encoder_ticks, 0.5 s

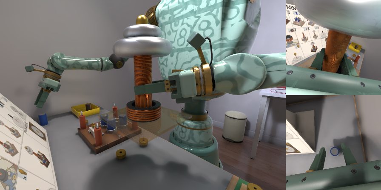R joints 38 27 -11 62 56 -76 7, 618 -392 882, 50 7 -87, 16 -99 1, 43. L joints 13 52 -51 121 33 -4 7, 392 83 987, 57 -81 -17, -82 -57 -1, 42. Torso joints 406. Base. Camera 589 339 1046, -59 -77 -23, -79 61 -2
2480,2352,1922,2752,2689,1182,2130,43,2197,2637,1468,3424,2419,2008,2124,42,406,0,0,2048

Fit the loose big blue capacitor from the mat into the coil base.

2470,2330,1908,2661,2659,1298,2054,43,2194,2637,1471,3426,2418,2010,2123,32,406,0,0,2048
